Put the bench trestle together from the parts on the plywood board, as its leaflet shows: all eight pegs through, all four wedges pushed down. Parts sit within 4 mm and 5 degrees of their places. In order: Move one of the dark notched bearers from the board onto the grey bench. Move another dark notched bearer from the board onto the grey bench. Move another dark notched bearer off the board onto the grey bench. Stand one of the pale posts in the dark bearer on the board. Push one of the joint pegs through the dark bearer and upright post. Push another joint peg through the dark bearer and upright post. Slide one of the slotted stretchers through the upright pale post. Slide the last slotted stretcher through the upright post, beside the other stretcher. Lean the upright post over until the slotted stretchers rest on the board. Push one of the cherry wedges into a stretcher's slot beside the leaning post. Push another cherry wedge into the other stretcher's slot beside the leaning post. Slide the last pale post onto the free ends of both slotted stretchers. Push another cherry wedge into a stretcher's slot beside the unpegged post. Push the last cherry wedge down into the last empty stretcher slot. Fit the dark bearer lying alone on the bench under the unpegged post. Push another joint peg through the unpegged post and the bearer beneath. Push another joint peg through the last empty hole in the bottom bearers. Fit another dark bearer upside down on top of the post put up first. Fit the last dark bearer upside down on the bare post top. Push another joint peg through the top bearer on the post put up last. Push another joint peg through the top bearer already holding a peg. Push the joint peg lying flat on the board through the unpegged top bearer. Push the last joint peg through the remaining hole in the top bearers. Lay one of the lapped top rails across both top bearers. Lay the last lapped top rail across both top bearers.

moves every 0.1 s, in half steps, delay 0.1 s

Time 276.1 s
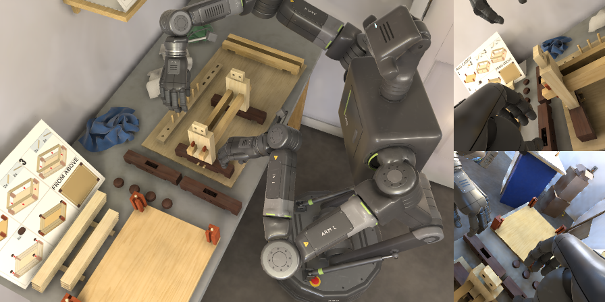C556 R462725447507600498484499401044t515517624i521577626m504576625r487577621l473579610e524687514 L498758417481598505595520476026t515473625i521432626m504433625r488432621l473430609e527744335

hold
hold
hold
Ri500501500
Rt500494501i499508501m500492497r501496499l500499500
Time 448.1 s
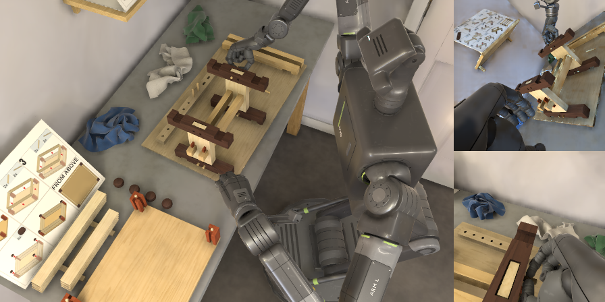C556 R501754506478591464414500552000t518535606i519553608m507544567r490541560l478541555e575647515 L497740378476590537519542411041t515481625i521426626m505425626r487425621l473423610e556744288

Rt500498500i500502500
Rt500497501i500503500
Rt500497500i500503500
Rt500497500i499507500m500499503r500500502l500500502
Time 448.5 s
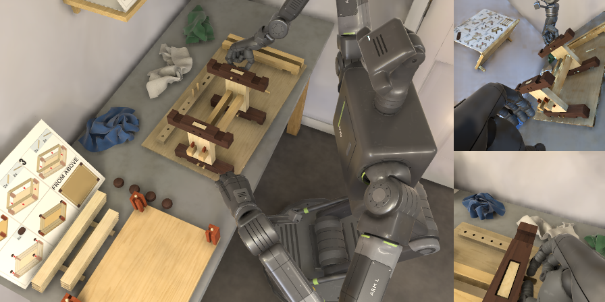C556 R501754506478591464415500552003t518532607i519556608m507544567r490541560l478541555e575647515 L497740378476590537519542411041t515481625i521426626m505425626r487425621l473423610e556744288

Rt500499500m500499505l501498503
Rm500500505r500500502
Rr500500502l501499503
Rm500500502r500500502l500500502
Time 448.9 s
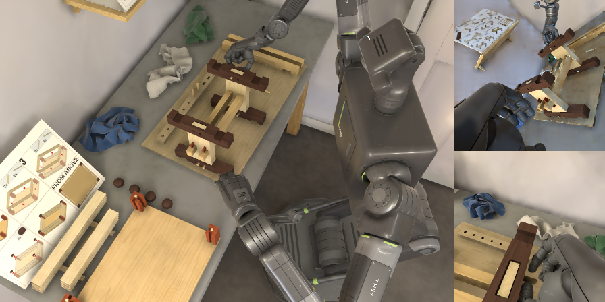C556 R501754506478591464415500552007t518531607i518562608m507544573r490541563l479539559e575647515 L497740378476590537519542411041t515481625i521426626m505425626r487425621l473423610e556744288

Rr500500502
Rr500500502
hold
R502498504r500499501
R505496510
R507496516
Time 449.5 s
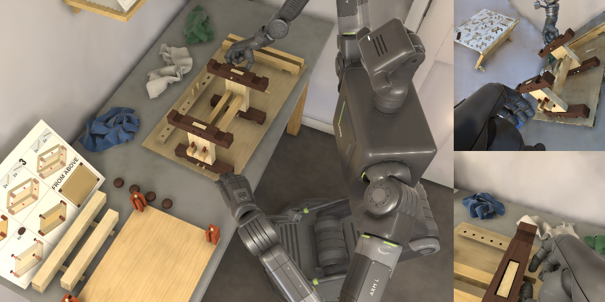C556 R501754506478591464415500552007t518531607i518562608m507543574r490540566l479539559e576647516 L497740377476590537519542411041t515481625i521426626m505425626r487425621l473423610e556744288

R509494519
R511496519
R509496515
R507498510
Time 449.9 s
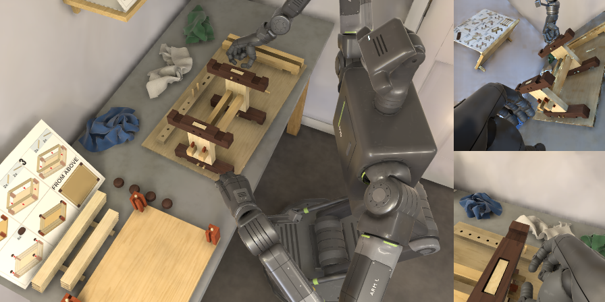C556 R503753510478591464415500552007t518531607i518562608m507543574r490540566l479539559e579648517 L497740378476590537519542411041t515481625i521426626m505425626r487425621l473423610e556744288

R502498504500500498500
hold
hold
hold
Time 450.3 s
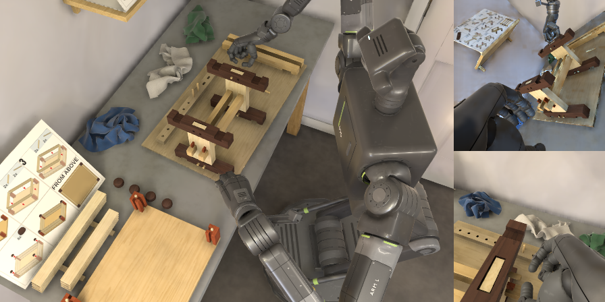C556 R503753511478591464414500552007t518531607i518562608m507543574r490540566l479539559e581648518 L497740378476590537519542411041t515481625i521426626m505425626r487425621l473423610e556744288

Rt500500501i500501502
Rt500494508i498509510
Rt501480516i497526516
Rt500468516i498534513
Rt499469508i499528504
